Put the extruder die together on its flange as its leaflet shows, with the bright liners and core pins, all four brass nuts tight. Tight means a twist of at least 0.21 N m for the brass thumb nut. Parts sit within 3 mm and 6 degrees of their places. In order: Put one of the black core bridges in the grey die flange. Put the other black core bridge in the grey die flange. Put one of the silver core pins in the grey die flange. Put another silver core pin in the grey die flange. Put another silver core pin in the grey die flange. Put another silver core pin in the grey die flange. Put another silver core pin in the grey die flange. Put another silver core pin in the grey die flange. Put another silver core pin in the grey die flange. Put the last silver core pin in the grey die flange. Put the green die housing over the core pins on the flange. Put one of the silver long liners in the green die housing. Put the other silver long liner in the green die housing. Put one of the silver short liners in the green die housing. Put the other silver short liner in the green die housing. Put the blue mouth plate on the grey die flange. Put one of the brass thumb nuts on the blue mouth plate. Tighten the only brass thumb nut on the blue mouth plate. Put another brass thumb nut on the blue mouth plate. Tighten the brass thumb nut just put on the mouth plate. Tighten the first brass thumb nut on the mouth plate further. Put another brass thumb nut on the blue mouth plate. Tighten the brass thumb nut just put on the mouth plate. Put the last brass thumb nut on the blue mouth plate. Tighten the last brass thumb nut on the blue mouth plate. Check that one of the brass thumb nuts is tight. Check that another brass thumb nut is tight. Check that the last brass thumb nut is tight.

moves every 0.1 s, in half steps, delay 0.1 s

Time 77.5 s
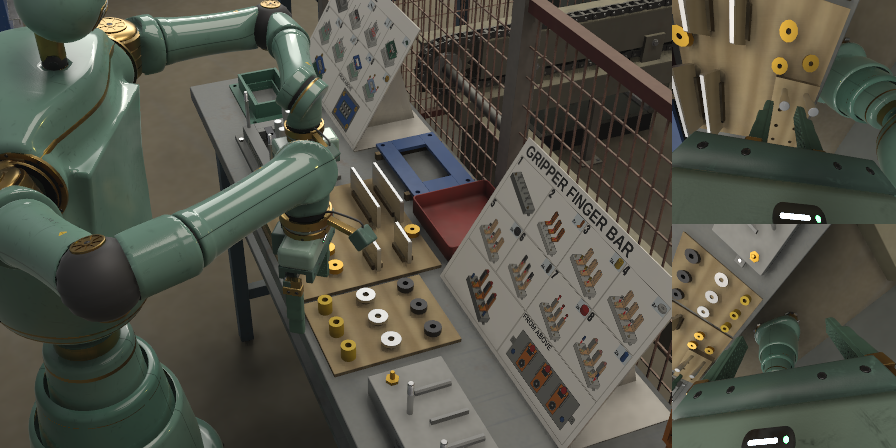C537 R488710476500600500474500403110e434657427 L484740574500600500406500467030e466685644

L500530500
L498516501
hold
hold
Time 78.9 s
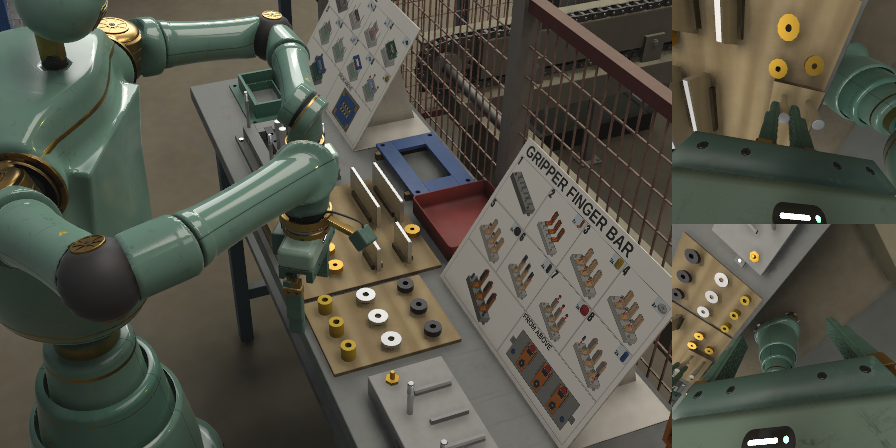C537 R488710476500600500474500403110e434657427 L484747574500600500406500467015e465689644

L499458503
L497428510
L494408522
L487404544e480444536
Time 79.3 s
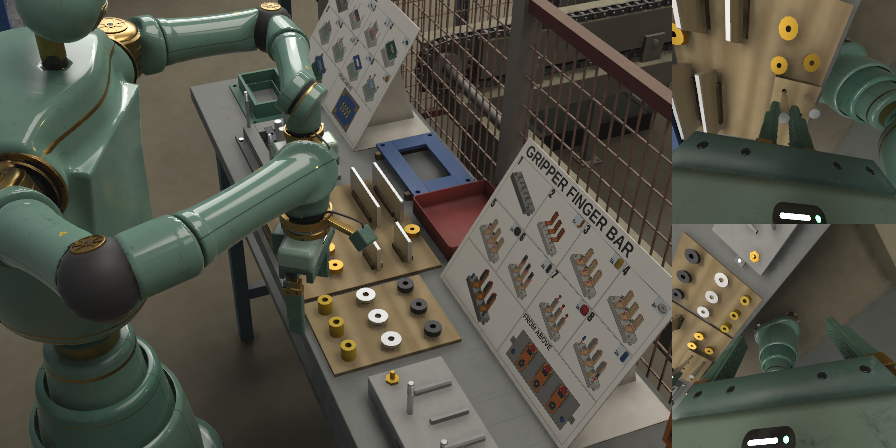C537 R488710476500600500474500403110e434657427 L483739575500600500406500467015e465684645

L481416566
L475434585
L472450599
L474468607
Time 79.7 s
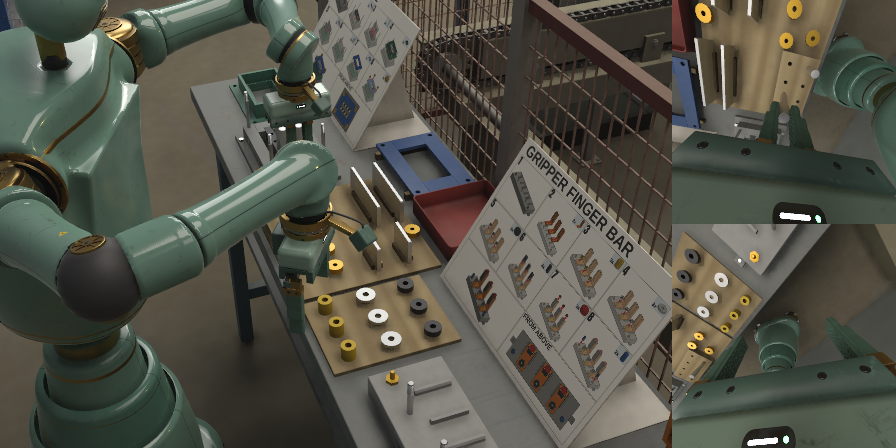C537 R488710476500600500474500403110e434657427 L480721587501600500406501467015e458673656

L472480608
L471488611
L471494612
L471500612
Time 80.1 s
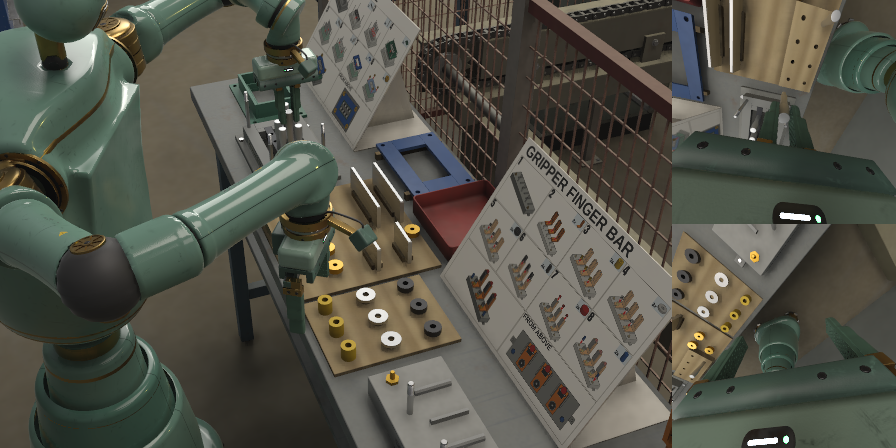C537 R488710476500600500474500403110e434657427 L474716610501600499406500467015e439673673

L471502612
L471504611
L471508612
L472516610
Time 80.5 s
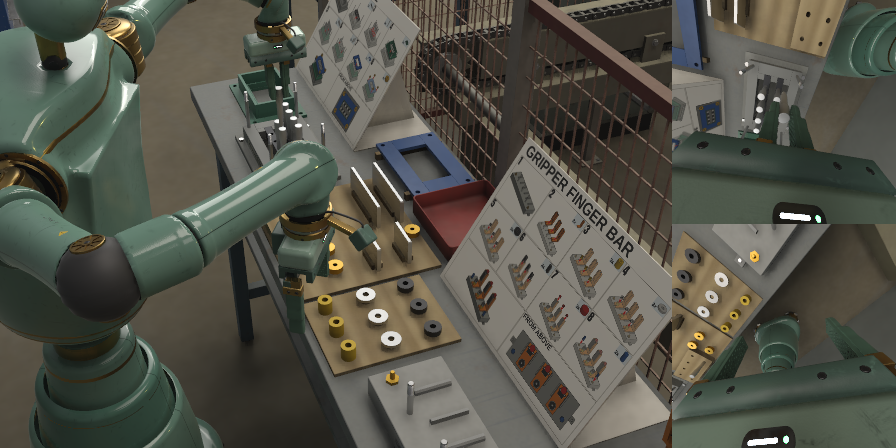C537 R488710476500600500474500403110e434657427 L468716633500600499406500467015e416675682

L474528603
L483560567
L494588528e469512504
L500586506e490512502
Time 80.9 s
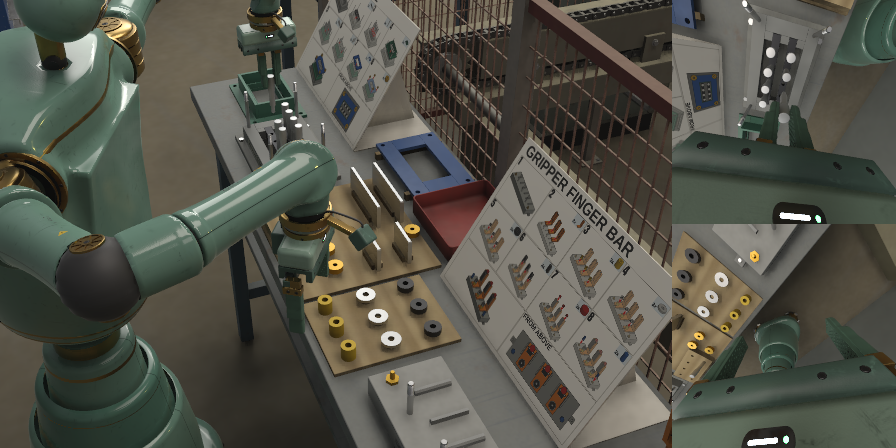C537 R488710476500600500474500403110e434657427 L463723653500600499406500466015e398677685

L500562500499500498500e494510502
L498534501
L498512501
hold
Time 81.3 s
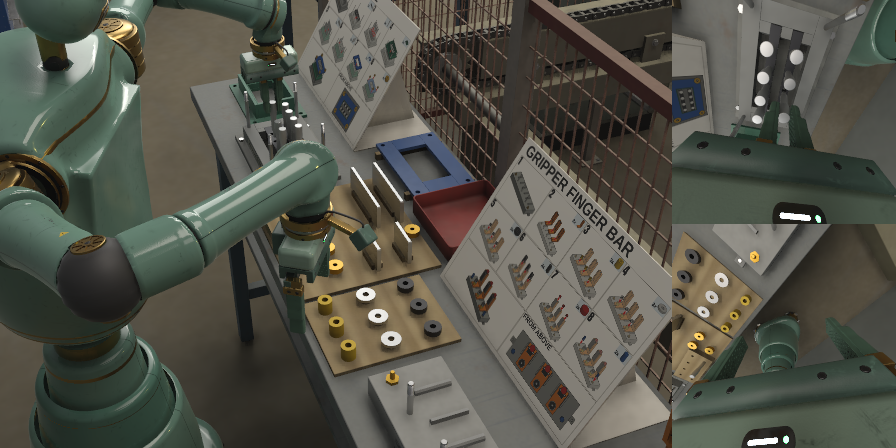C537 R488710476500600500474500403110e434657427 L463737653500600500406500467015e397679685

L499502498
hold
hold
hold
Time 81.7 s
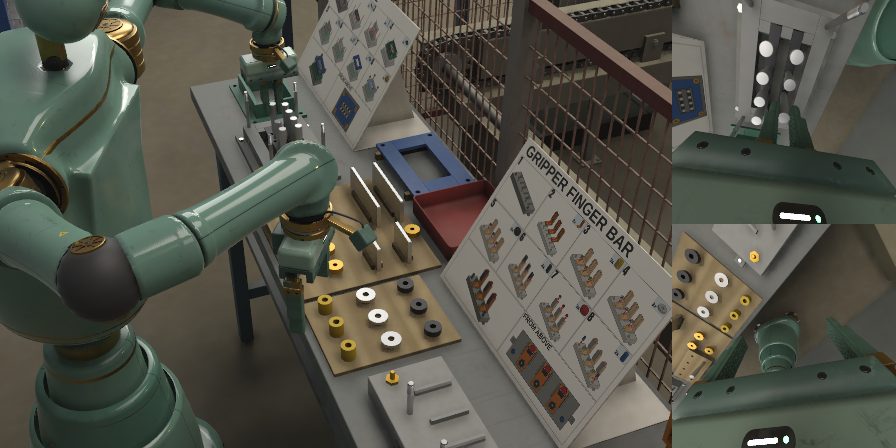C537 R488710476500600500474500403110e434657427 L463738653500600500406500466015e397679685

L499500498
L501504497
L501508497
L499510498
L499510498
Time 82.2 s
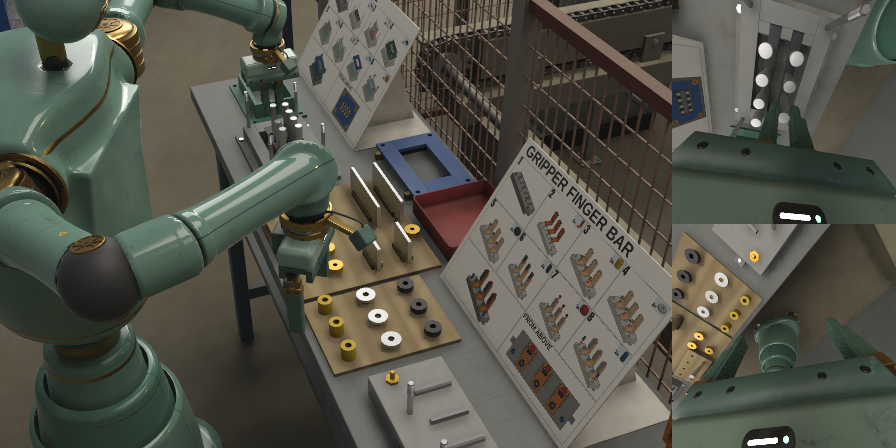C537 R488710476500600500474500403110e434657427 L463739653500600500406500466015e398679685

L500508500
L500510500
L498510501
L498510501
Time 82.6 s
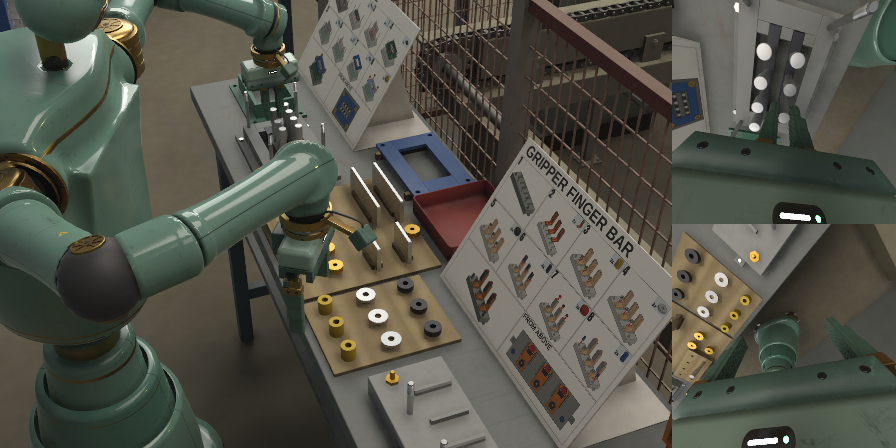C537 R488710476500600500474500403110e434657427 L463741653500600500406500466015e398679685

L500510500
L500510500
L497508499
hold
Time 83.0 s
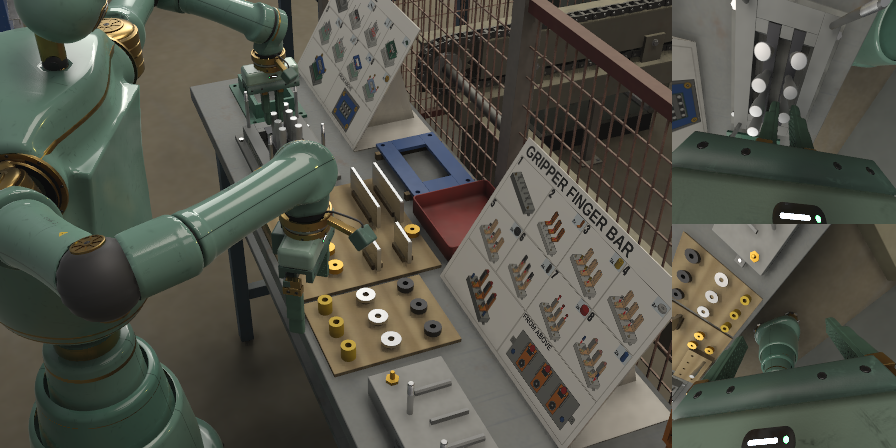C537 R488710476500600500474500403110e434657427 L463744653500600500406500466015e398679685

hold
L500504500
hold
hold
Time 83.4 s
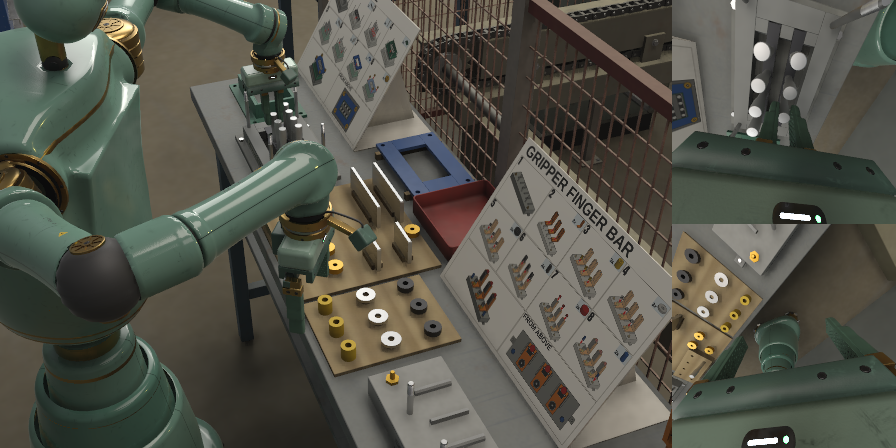C537 R488710476500600500474500403110e434657427 L463744653500600500406500467015e398679685

L500500500
hold
hold
hold
L500498500
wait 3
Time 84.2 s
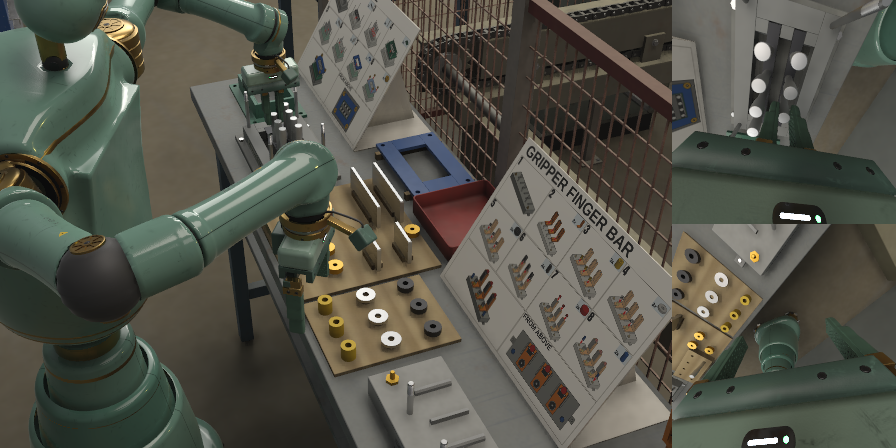C537 R488710476500600500474500403110e434657427 L463744653500600500406500467015e398679685

L500500500500500500514
L500500500500500500506
hold
hold
L497496499
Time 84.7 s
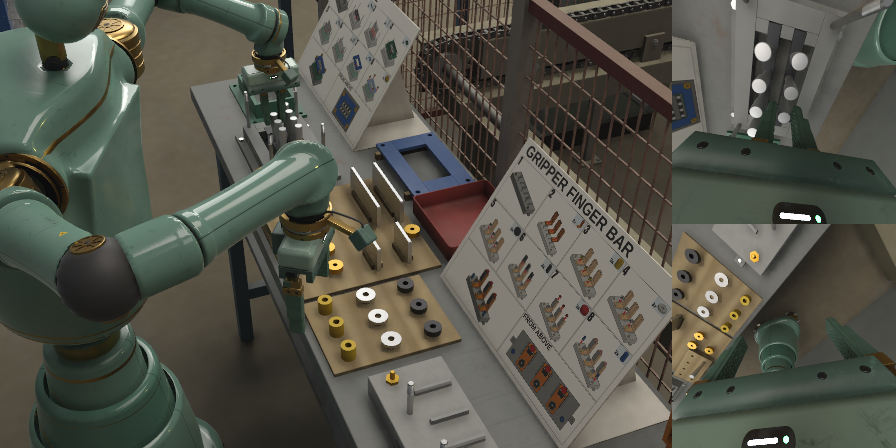C537 R488710476500600500474500403110e434657427 L463744653500600500406500466021e398679685

L497482499
L499466496
L500450474
L504440445502500499509
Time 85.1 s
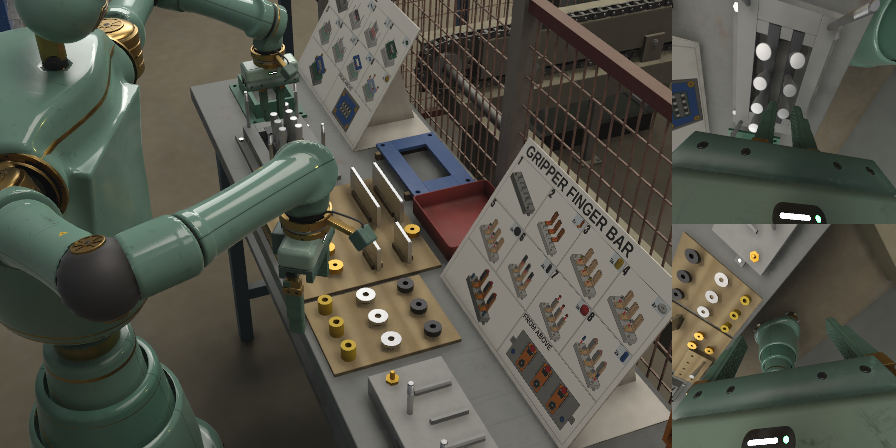C537 R488710476500600500474500403110e434657427 L463740653500600499406500466021e398679685

L509452415
L512470394
L511484386
L511490386
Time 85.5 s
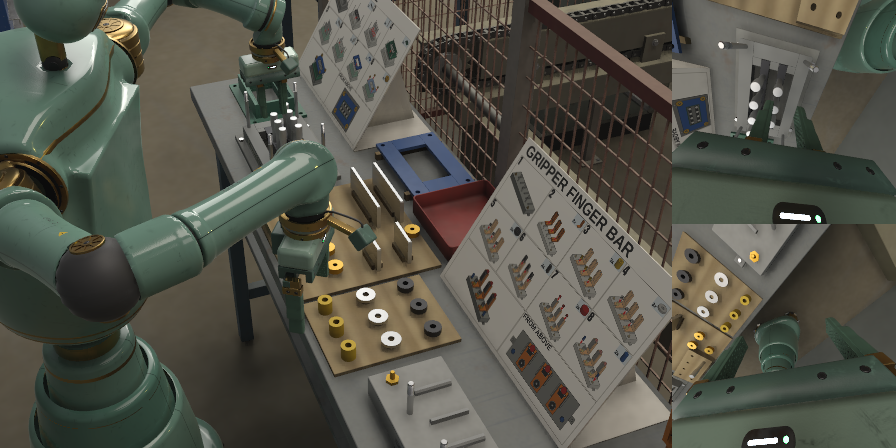C537 R488710476500600500474500403110e434657427 L465731639501600500406501466030e410678684

L511494386e610490463
L510498384498502501500
L512500383
L513502385498500501500
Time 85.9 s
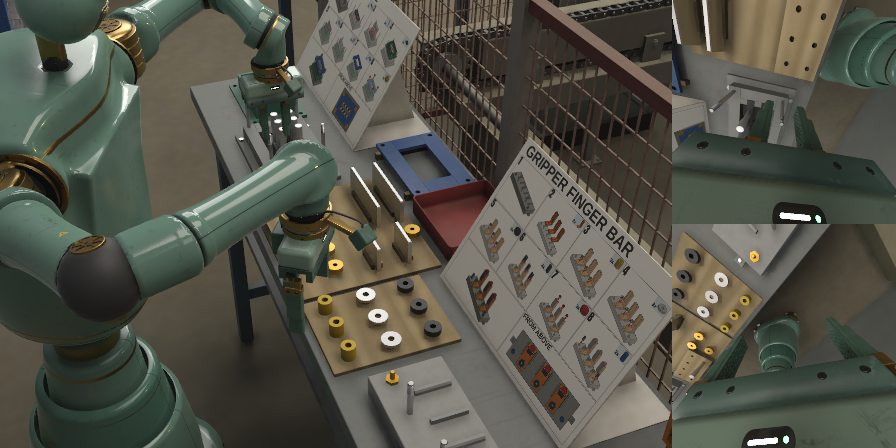C537 R488710476500600500474500403110e434657427 L468729612501600501406501467030e434676676

L513502385
L512506383
L512514383
L512522390
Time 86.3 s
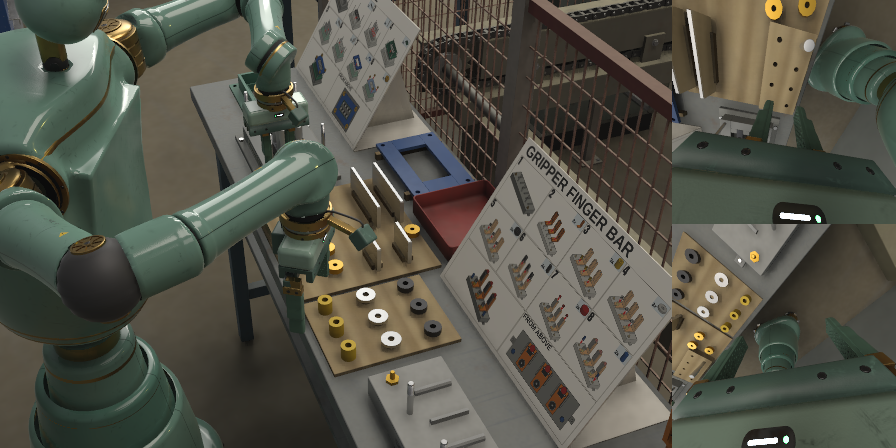C537 R488710476500600500474500403110e434657427 L471730588500600501406500467030e456674658

L508532422
L504540455
L502532482
L500516496
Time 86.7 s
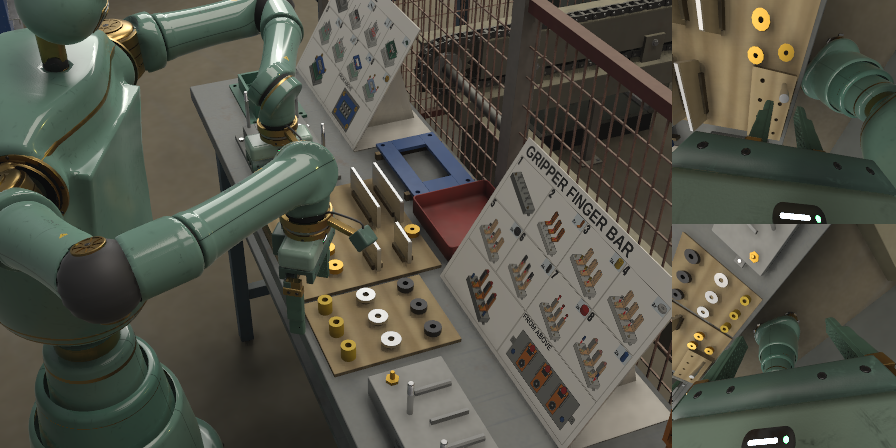C537 R488710476500600500474500403110e434657427 L473736570500600501406500467030e467676643

hold
L500500500
L500500500
hold
L500502500
